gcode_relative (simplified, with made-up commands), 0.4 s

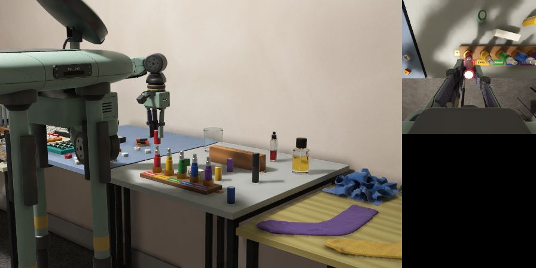R 513 2 161, 1 0 -100, -9 -100 0, 22. Base. Camera -848 -1199 512, 79 58 -19, 60 -80 0

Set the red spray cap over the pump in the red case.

G91 G1 X-0.1 Y0.1 Z-14.0 A0.5 B0.3 C0.0 S1.0
